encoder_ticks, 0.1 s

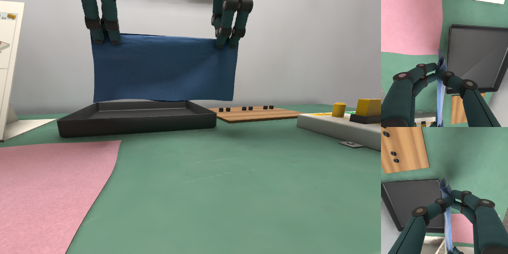R joints 145 72 -91 105 -67 89 64, 501 -164 174, 9 1 -100, -100 2 -9, 0, tips 0 9 140, 12 20 145, -12 19 145. L joints 133 47 -68 93 -78 101 77, 505 25 173, 10 0 -100, 100 -1 10, 0, tips 0 -8 141, 12 -22 145, -12 -21 146. Torso joints 331. Base. Head -14 14. Camera 179 -23 102, 94 -24 -25, -25 -97 0
3699,2869,1016,3246,1280,3063,2776,0,0,9,140,12,20,145,-12,19,145,3557,2584,1271,3110,1158,3200,2924,0,0,-8,141,12,-22,145,-12,-21,146,331,0,0,2048,1886,2211

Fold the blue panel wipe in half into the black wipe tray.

3689,2826,1017,3187,1253,3052,2754,0,0,30,123,12,-3,135,-12,-6,135,3551,2596,1265,3078,1125,3194,2872,0,0,-31,122,12,3,136,-12,4,135,331,0,0,2048,1886,2211
